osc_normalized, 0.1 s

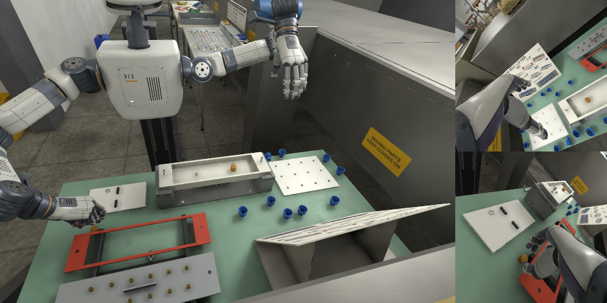R 526 -196 57, -1 0 -100, -34 94 0, 30, tips 15 25 124, 24 69 125, 6 70 126, -10 40 66, -21 39 60. L 401 422 401, 0 0 -100, -100 0 0, 96, tips 15 12 123, 21 -106 124, 4 -106 125, -13 -107 122, -28 -104 102. Base. Camera 990 97 690, -73 21 -65, 24 97 5

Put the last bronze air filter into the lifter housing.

[0.000, 0.000, 0.000, 0.000, 0.000, 0.000, 0.38, 0.000, 0.000, 0.000, 0.000, 0.000, 0.000, 0.000, 0.000, 0.000, 0.000, 0.000, 0.000, 0.000, 0.000, 0.000, 0.000, 0.000, 0.000, 0.000, 0.000, 0.000, -1.00, 0.000, 0.000, 0.000, 0.000, 0.000, 0.000, 0.000, 0.000, 0.000, 0.000, 0.000, 0.000, 0.000, 0.000, 0.000, 0.000, 0.000, 0.000]
